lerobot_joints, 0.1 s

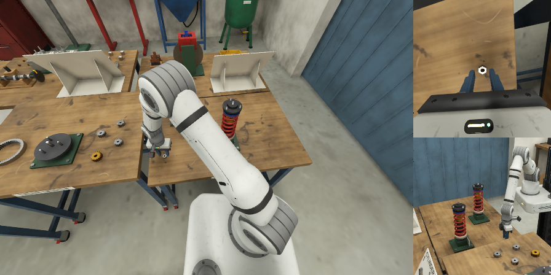R joints -49 49 103 0 28 48, 407 404 37, 0 0 -100, -3 100 0, 32. Torso joints 503. Camera -4 153 784, 58 2 -82, 4 -100 0
{"j1.pos": -49.4, "j2.pos": 48.7, "j3.pos": 103.2, "j4.pos": -0.4, "j5.pos": 28.0, "j6.pos": 47.9, "grip.pos": 29, "t1.pos": 503.0}

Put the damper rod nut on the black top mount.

{"j1.pos": -49.5, "j2.pos": 50.5, "j3.pos": 102.8, "j4.pos": -0.4, "j5.pos": 26.7, "j6.pos": 52.5, "grip.pos": 29, "t1.pos": 502.9}
